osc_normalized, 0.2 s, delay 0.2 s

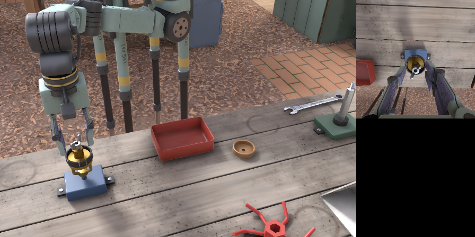R 624 -486 148, 0 0 -100, -22 -97 0, 46. Camera 1230 -616 648, -67 43 -61, 54 84 0

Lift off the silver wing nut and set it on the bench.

[0.000, 0.001, 0.000, 0.000, 0.000, 0.025, 0.95]
